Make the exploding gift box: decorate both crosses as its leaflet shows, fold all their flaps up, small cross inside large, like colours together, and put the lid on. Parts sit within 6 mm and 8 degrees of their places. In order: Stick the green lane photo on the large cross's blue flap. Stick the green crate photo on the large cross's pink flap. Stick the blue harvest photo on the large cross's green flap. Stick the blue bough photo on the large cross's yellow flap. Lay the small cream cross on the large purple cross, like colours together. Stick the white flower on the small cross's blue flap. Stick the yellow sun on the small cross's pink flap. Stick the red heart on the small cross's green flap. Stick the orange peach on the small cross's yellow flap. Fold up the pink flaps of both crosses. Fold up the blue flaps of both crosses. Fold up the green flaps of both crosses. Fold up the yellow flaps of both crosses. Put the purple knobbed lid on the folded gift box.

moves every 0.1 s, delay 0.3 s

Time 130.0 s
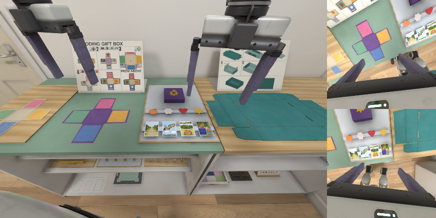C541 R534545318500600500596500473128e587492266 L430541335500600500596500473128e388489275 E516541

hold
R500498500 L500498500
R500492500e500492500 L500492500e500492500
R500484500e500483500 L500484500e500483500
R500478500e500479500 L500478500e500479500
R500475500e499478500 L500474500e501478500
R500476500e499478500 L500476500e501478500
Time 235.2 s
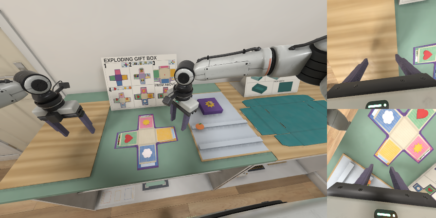C545 R523610338500600501448499585062e589521309 L403612325500600500599500515104e375540256 E490545

R535505507500520500500
R521503504500513500500
R510501501500506499500
R503501500
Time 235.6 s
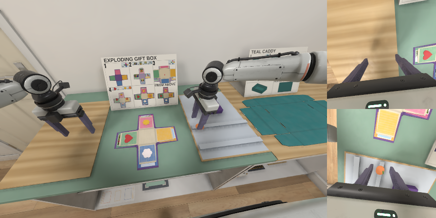C545 R544612342500600500486500599062e604523302 L403612325500600500599500515104e375540255 E490545

hold
hold
R500508500500497500500
R501517499500495500500
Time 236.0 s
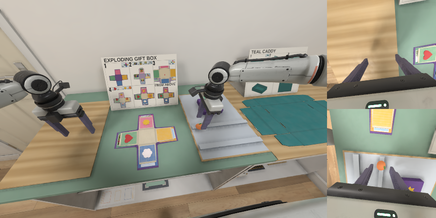C545 R546612342500600500492500600062e605523301 L403612325500600500599500515104e375540255 E490545

R501519499500496500500
R501516500500497500500
R500509500
R500503500
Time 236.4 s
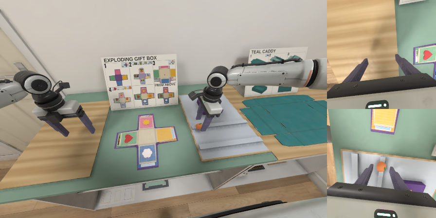C545 R547618342500600500487500599062e605526302 L403612325500600500599500515104e375540255 E490545

hold
hold
R500500500500500500472
hold
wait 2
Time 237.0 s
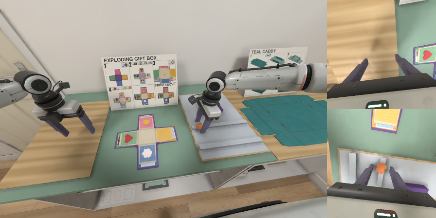C545 R547621342500600500485500599062e604527302 L403612325500600500599500515104e375540255 E490545

hold
hold
R500499500
R500497500500500500496
R500493500
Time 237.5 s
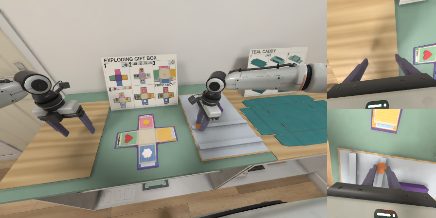C545 R547621342500600500485500599037e604527302 L403612325500600500599500515104e375540256 E490545

R498487500500502500500
R494483499500505500500e498490500
R483487496500516500500e490489505
R470492494499528500500e481492511
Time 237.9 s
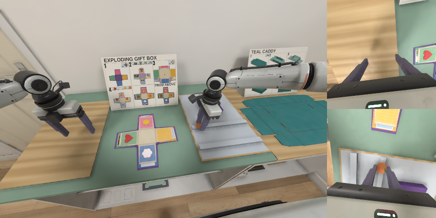C545 R546617342500600500486500599037e605526301 L403612325500600500599500515104e375540255 E490545

R463495493499535500500e475494514
R460495492500538501500e473494514
R459496491500539501500e471493513
R458498491500539501500
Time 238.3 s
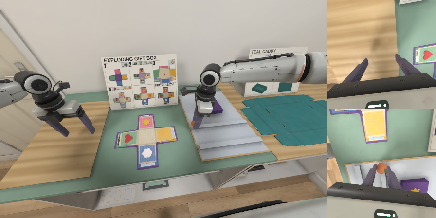C545 R535613339501600500524500597037e597521306 L403612325500600500599500515104e375540255 E490545

R459501493500539500500
R460504493500539500500
R461508492500538501500
R465510492500535501500e468502507
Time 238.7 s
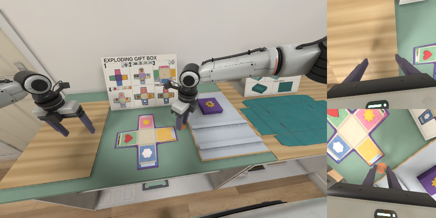C545 R517612336501600500575499566037e582519311 L403612325500600500599500515104e375540256 E490545

R475509495500526501500e476500504
R484506498501516501500
R493503499500508501500
hold
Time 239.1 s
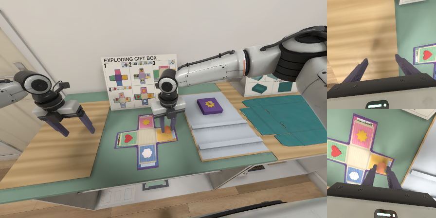C545 R502616333501600500598499522037e569520314 L403612325500600500599500515104e375540256 E490545

hold
hold
R500507500501500499500
R500515500
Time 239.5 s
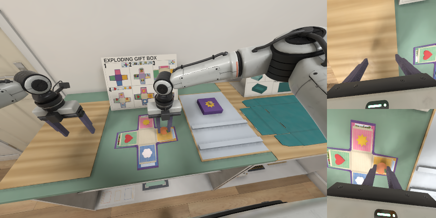C545 R500617332500600500599500515037e567521315 L403612325500600500599500515104e375540256 E490545

R500517500
R500514500
R500508500
hold
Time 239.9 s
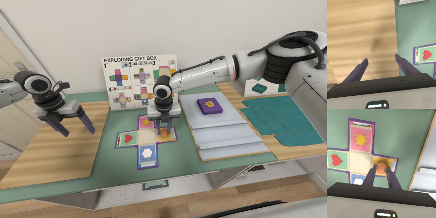C545 R500622332501600500599499515037e566523315 L403612325500600500599500515104e375540255 E490545

hold
R500500500500501500525
hold
hold
hold
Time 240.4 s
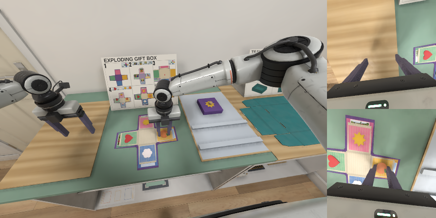C545 R500624332501600501599499514037e566525315 L403612325500600500599500515104e375540256 E490545

hold
hold
R499499500
R495496499
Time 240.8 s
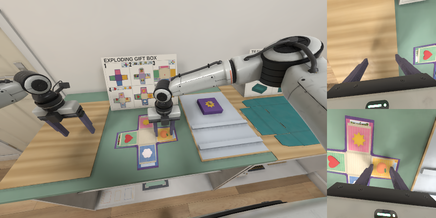C545 R500624332501600500599499514062e565525315 L403612325500600500599500515104e375540255 E490545

R490493499500500501500
R483494498500500502500
R479498497500500503500
R484502497
R492504499
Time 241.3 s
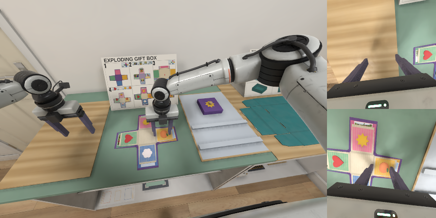C545 R495622332499600500599501514062e563524315 L403612325500600500599500515104e375540256 E490545

R497505500e496500500
R499505500
R500503500
hold
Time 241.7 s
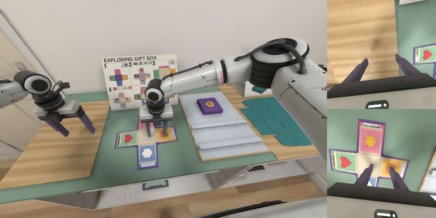C545 R491623331498600500599502514062e560526316 L403612325500600500599500515104e375540256 E490545

hold
R500494500499500501460 L508500505
R500485500499498502460 L518500510
R501477499500490505460 L532500518
R502476497501480509500 L543500524
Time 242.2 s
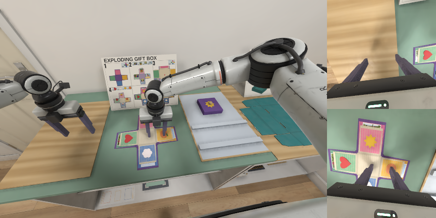C545 R491623331498600500599502514062e560525316 L403612325500600500599500515104e375540257 E490545

R502484497502473513460e535500496 L551500529e532499536
R502494497503468515464e538509495 L555500531e538498537
R502497496505467516500e539515493 L556500532501501500500e544500536
R503497496507467517500e539517491 L556500532e548502533
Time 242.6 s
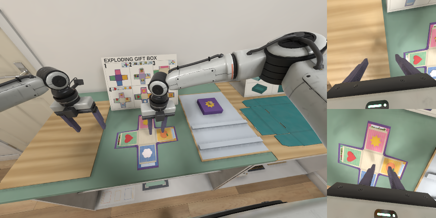C545 R491614330487599499593512535026e571523315 L419612334500600500599500515104e386541270 E490545

R502497496509468518500 L556500532e554501531
R502496496511469518500 L556500531e559499527
R503496496514470517500 L554500530
R503496497516470518500 L550500528502500500500
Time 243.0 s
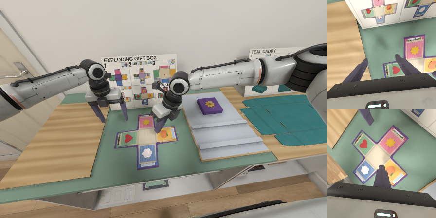C545 R492612329463593495559527576000e588530311 L444612349500600500599500514104e408541286 E490545

R502497496517472518500 L542503520
R499500496518475517500 L533507512
R487512495514482513500e503521495 L518511505
R476523495508489508500e488518505 L506513500
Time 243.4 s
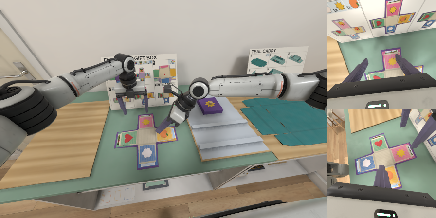C545 R493610327442581492511518598000e602540304 L467612361500600500599500514104e437541294 E490545

R476523496 L499510499
R484516498501499501500 L499504500
R493508499
hold
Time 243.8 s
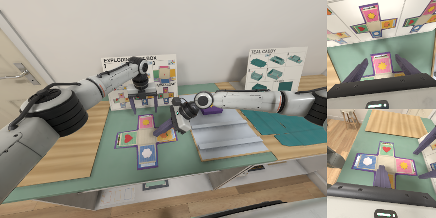C545 R487617325431571490486500599000e599549304 L474617363500600501599500514104e443543294 E490545

hold
hold
R498502501 L499508500
R497504502 L498516500
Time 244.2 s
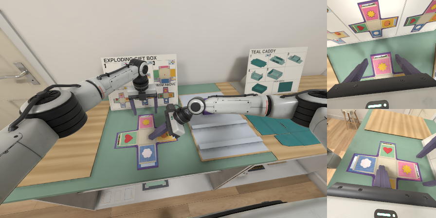C545 R484620324430571490486500599000e598550305 L474617363500600501599500514104e443544294 E490545

L498519500
L499516500
R500500500 L500510500
hold
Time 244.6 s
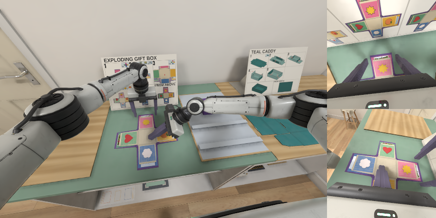C545 R483621325430571490486500599000e597551305 L473623363500600501599500514104e444546293 E490545

hold
L500502500500500500483
hold
hold
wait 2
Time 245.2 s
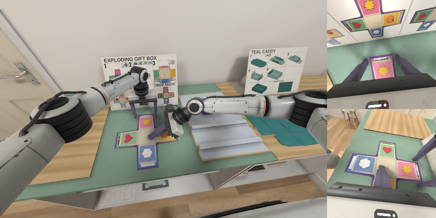C545 R483621325430571490486500599000e597551306 L473625363500600501599500514104e445547293 E490545

hold
hold
R500501500 L500500500500500500496
L500498500
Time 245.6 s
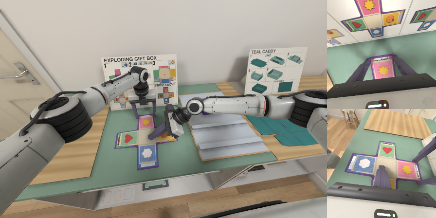C545 R483621325430571490486500599000e597551306 L473625363500600501599500514090e445547293 E490545

R500503500 L500496500
R500504500 L500495500
R500505500 L500492500
R500506500 L500490499
hold
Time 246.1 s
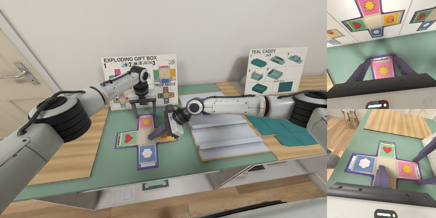C545 R483622325430571490486500599000e596552305 L473624363500600501599500514089e444547293 E490545

L500498500
L500500500
L500500500500500499500
hold
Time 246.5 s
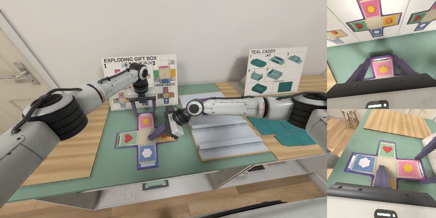C545 R483622325430570490486499599000e596552305 L473621363499600502599500514089e442546294 E490545

hold
L500500500500500499490
hold
hold
